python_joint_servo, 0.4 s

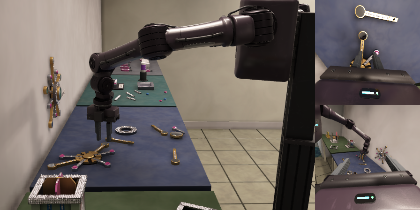R joints 79 129 -96 122 -2 73 -131, 330 -346 397, 40 91 -7, 85 -35 39, 110. L joints 81 25 -104 59 -70 4 -145, 585 194 58, -1 -3 -100, -100 -1 1, 30. Torso joints 805. Base. Camera 36 1344 539, 28 -92 -27, -96 -29 3
right.servo_j([1.372, 2.245, -1.668, 2.126, -0.040, 1.266, -2.290])
right.gripper.move(0.110)
left.servo_j([1.415, 0.440, -1.816, 1.024, -1.215, 0.068, -2.525])
left.gripper.move(0.030)
torso.move(0.805)
base.move(0.000, 0.000, 0.000)

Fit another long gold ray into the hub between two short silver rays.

right.servo_j([1.372, 2.242, -1.668, 2.123, -0.040, 1.267, -2.290])
left.servo_j([1.341, 0.792, -1.701, 1.582, -1.134, -0.042, -2.275])
left.gripper.move(0.031)
